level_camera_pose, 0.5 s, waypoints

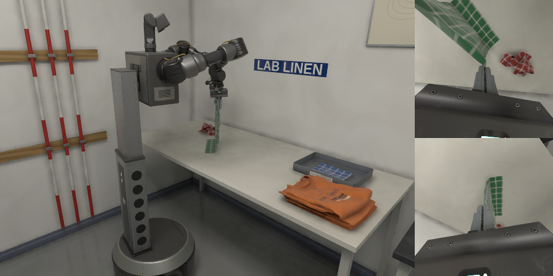R 82 413 1839, 6 100 6, -100 6 -5, 2. L 71 413 2100, 7 100 -5, -52 8 85, 2. Base. Camera 736, 0 32 95, 100 -1 0
R520603710506600506400506495002 L518603775507600495448508585002 B500500500

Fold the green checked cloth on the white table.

R534617710511599505401511495000 L531617776512599495441511580000
